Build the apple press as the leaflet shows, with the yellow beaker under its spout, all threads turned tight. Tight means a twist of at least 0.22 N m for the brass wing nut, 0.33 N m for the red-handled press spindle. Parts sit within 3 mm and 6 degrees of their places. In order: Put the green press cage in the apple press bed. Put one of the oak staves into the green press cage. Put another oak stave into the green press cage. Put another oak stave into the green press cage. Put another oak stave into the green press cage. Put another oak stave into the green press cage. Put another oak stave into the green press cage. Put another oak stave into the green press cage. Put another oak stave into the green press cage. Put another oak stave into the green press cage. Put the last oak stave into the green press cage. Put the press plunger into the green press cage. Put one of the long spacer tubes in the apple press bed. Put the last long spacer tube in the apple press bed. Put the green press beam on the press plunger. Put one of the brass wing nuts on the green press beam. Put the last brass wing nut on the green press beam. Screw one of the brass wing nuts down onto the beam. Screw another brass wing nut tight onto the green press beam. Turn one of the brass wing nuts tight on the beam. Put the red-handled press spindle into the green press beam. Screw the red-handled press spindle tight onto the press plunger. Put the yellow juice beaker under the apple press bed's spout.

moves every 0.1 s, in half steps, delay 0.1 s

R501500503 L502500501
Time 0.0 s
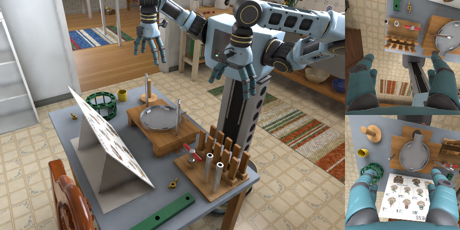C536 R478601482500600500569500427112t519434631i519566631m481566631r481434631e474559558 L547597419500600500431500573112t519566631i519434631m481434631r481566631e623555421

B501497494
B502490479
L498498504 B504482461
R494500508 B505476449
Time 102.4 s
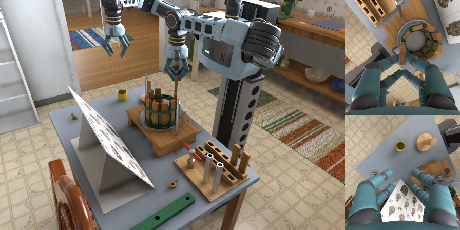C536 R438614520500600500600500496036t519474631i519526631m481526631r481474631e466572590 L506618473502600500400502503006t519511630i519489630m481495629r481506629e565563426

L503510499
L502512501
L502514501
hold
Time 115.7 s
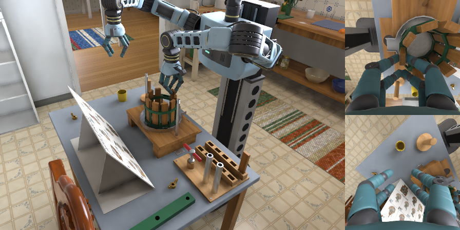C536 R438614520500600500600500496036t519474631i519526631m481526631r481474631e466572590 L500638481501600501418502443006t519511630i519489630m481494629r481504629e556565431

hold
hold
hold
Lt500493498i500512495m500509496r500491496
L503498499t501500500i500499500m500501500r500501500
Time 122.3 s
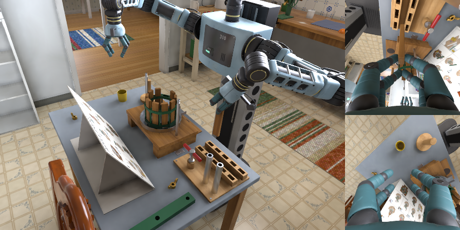C536 R438614520500600500600500496036t519474631i519526631m481526631r481474631e466572590 L540625435464587533432500427007t519509631i519487631m481493629r481505629e635599424

L390420623504474502500t500493497r500494497
L389420625504474502500e374386468
L389420625504474502500e364374488
L389426625504472502500
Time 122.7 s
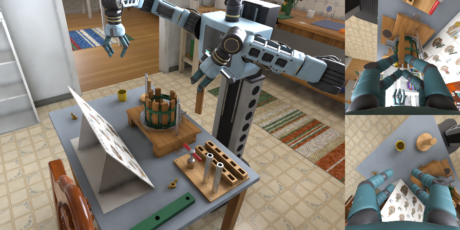C536 R438614520500600500600500496036t519474631i519526631m481526631r481474631e466572590 L523613452460587528443500418007t519510631i519487631m481493629r481505629e619584416

L389436627502472501500
L385456629502470501500
L382478630503470504500e349396563
L398504614503474504500e372420564
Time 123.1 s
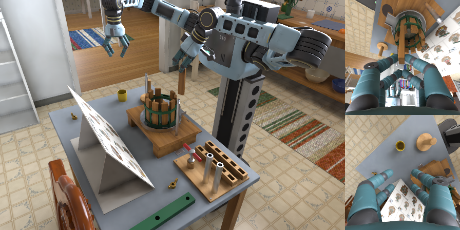C536 R438614520500600500600500496036t519474631i519526631m481526631r481474631e466572590 L505604471457588522456501410007t519510631i519487631m481493629r481505629e597565417

L421528590503480504500
L453546555
L478554529
L493542510
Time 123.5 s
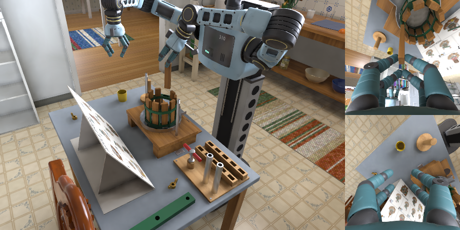C536 R438615520500600500600500496036t519474631i519526631m481526631r481474631e466572590 L493608484454587518465501406007t519510631i519487631m481493629r481505629e579555426

hold
L502510501
hold
hold
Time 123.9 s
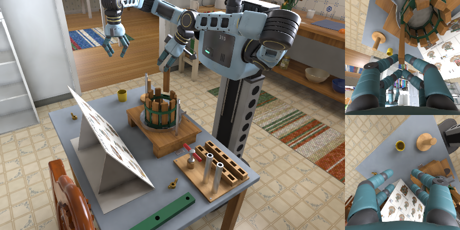C536 R438614520500600500600500496036t519474631i519526631m481526631r481474631e466572590 L492612485454587518466501406007t519510631i519487631m481493629r481505629e577555426

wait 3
L503500499
L504500497
hold
hold
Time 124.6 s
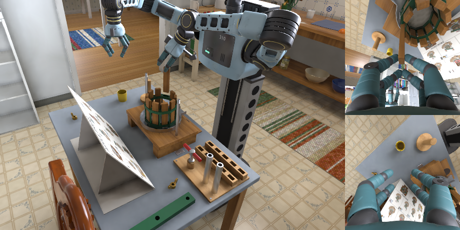C536 R438614520500600500600500496036t519474631i519526631m481526631r481474631e466572590 L492612484454587518466501406007t519510631i519487631m481493629r481505629e577555426

hold
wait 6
L503508499
L504518497500502500500
L504522497
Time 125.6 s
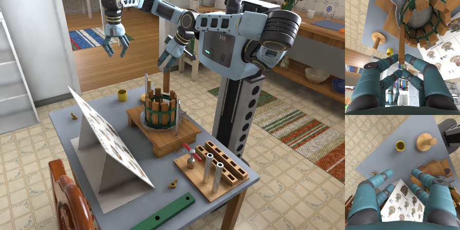C536 R438614520500600500600500496036t519474631i519526631m481526631r481474631e466572590 L492613484454587518466501406007t519510631i519487631m481493629r481505629e577555426

L503522499
L503518499
L502516501
L502514501
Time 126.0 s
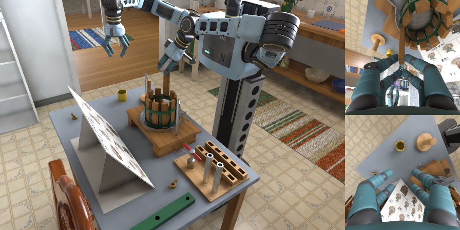C536 R438614520500600500600500496036t519474631i519526631m481526631r481474631e466572590 L492616484454587519465502406007t519510631i519487631m481493629r481505629e576556426

L502514501
L503510499
L503506499i500514494
hold
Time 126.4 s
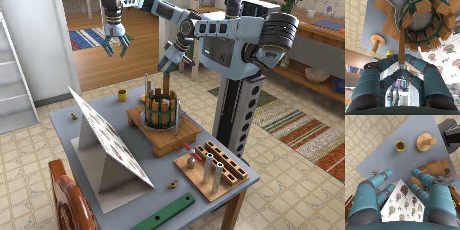C536 R438614520500600500600500496036t519474631i519526631m481526631r481474631e466572590 L492618484454587519465502406007t519510631i519487631m481493629r481505629e576557425

hold
hold
L502514501
L502532501
L502554501
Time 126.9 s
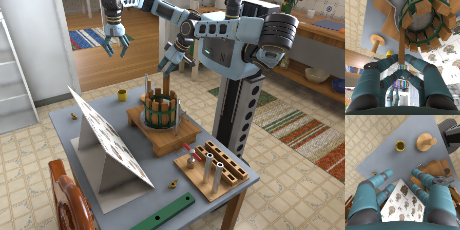C536 R438614520500600500600500496036t519474631i519526631m481526631r481474631e466572590 L492619484454587519465502406007t519510631i519487631m481493629r481505629e576557425

L503566499
L504568500e481510501
L504560500
L504546500
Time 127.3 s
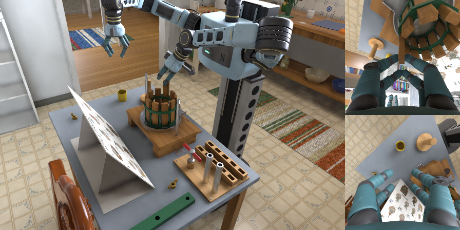C536 R438615520500600500600500496036t519474631i519526631m481526631r481474631e466572590 L492629484454587519465502406007t519510631i519487631m481493629r481505629e573559425

L504532500
L504524500
L502516501
L502512501
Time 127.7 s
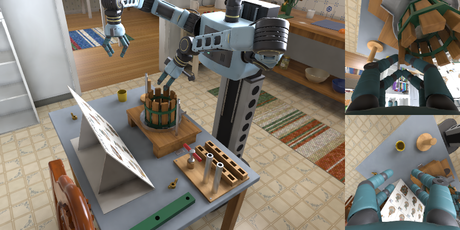C536 R438614520500600500600500496036t519474631i519526631m481526631r481474631e466572590 L492634484454587519465502406007t519510631i519487631m481493629r481505629e571560425

hold
hold
hold
hold
L503504499
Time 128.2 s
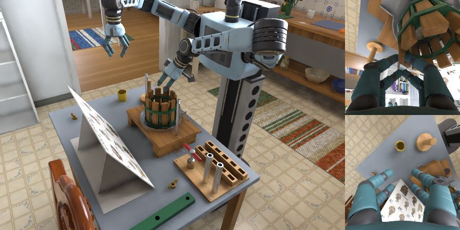C536 R438614520500600500600500496036t519474631i519526631m481526631r481474631e466572590 L492636484454587519465502406007t519510631i519487631m481493629r481505629e570560425

L503508499
L503512499
L502510501
hold
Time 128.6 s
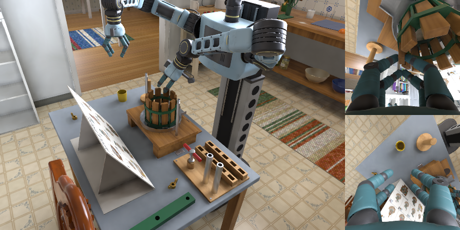C536 R438614520500600500600500496036t519474631i519526631m481526631r481474631e466572590 L492637484454587519465502406007t519510631i519487631m481493629r481505629e570561425

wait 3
Rt500497500i500503500m500503500r500497500 Lt500496499i500507498m500503499r500496499
Lt501500500i500501500m500499500r500500501
R503498499i500503500 Lt500502500i500498500m500498500r500502500
Rr500499500 Lt500504500i500496500m500496500r500504500
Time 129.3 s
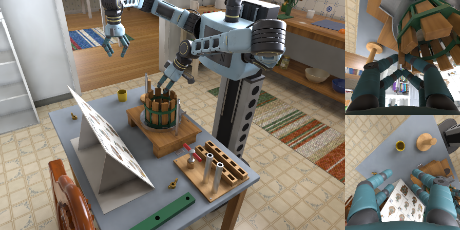C536 R438614520500600500600500496040t519472631i519528631m481528631r481472631e466572590 L492638484454587519465502406009t519511631i519486631m481492629r481506630e570561425

Lt499508499i500492499m500493500r500509500
Lt500508500i500493500m500492501r500510501
Lt500505500i500498500m500493502r500509501
Lm500495501r500506501
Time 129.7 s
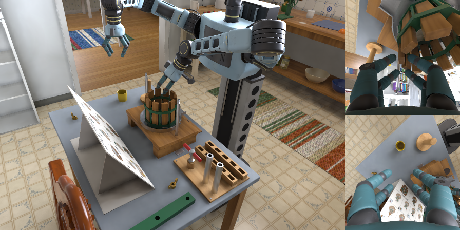C536 R438614520500600500600500496041t519471631i519529631m481529631r481471631e466572590 L492638484454587519465502406023t519519631i519479631m481486629r481514630e570561425

Lm500497501
Lm500498501
R514510507496488500500 L504486500
R537528519485468499500 L504462500
R566552534474442498500 L515440481497500496500m500499500
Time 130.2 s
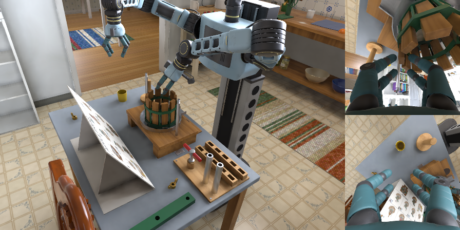C536 R438615520500600500600500497041t519471631i519529631m481529631r481471631e466572590 L492637484454587519465502406022t519519631i519481631m481482631r481518631e570561425

R592572548463420492500 L537428447493500487500
R608588557457404487500e540572627 L560432412490500477500
R618596559456394481500 L575442386488500471500
R619598558457392475500 L585452373486502466500
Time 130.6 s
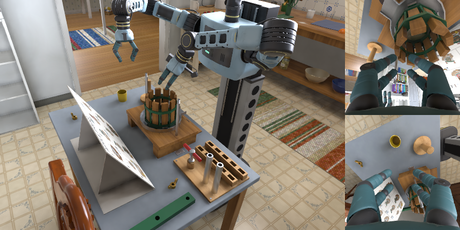C536 R449624526506599484595499532041t519471631i519529631m481529631r481471631e469581606 L496628478458589516465501406022t519519631i519481631m481481631r481518631e578560423

R618596555462394469500 L589458368485502463500e585518476
R603584549469406468500 L590462367485502463500e576516484
R583566539476424472500 L591464365485500463500e568514491
R558546528483448480500 L590466367485500463500
